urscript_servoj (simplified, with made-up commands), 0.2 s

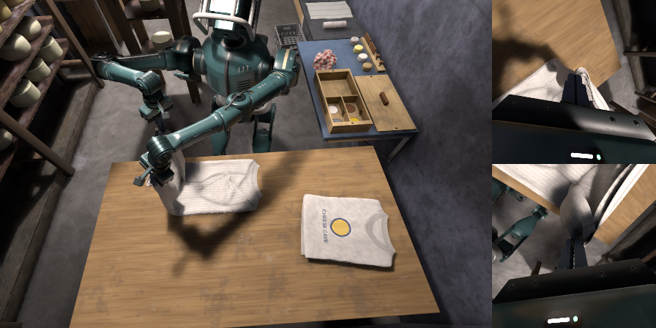R joints 109 50 -85 118 -74 107 5, 376 -207 311, 4 -12 -99, 90 -43 8, 4. L joints 101 -20 -91 16 -69 80 10, 603 -137 290, 12 -38 -92, -46 -84 29, 2. Torso joints 405. Base. Camera 907 297 1060, -50 -16 -85, -26 97 -3
right: servoj([1.8971, 0.8697, -1.4754, 2.0557, -1.2963, 1.8668, 0.0914])
right: rq_move(245)
left: servoj([1.7622, -0.3561, -1.5927, 0.2735, -1.1969, 1.3916, 0.1720])
left: rq_move(251)
set_torso([0.405])
set_base([0.000, 0.000, 0.0000])

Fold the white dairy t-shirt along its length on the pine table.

right: servoj([1.9071, 0.8550, -1.4886, 2.0610, -1.2966, 1.8613, 0.1080])
right: rq_move(240)
left: servoj([1.7633, -0.3024, -1.5960, 0.3717, -1.1999, 1.3732, 0.2137])
left: rq_move(255)
